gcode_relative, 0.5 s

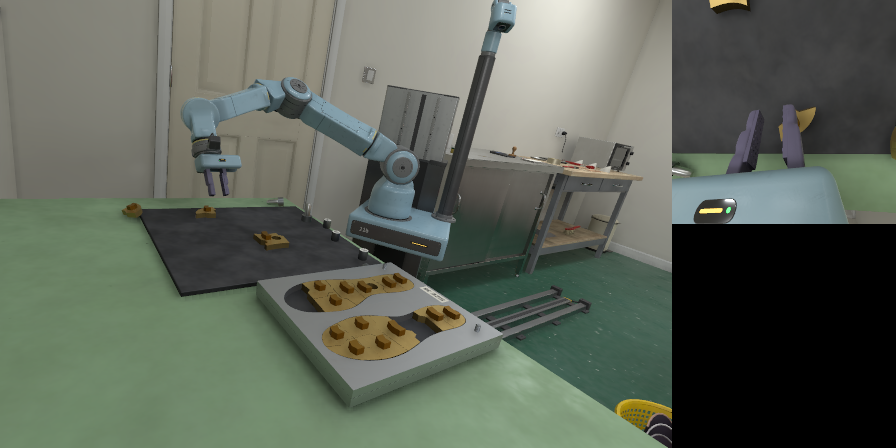R 580 -351 77, 28 48 -83, 86 -51 0, 24. Camera 1356 172 336, -92 -25 -31, -31 94 17

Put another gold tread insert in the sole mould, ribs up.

G91 G1 X1.5 Y-25.4 Z-5.2 A1.4 B-0.7 C-3.6 S23.6
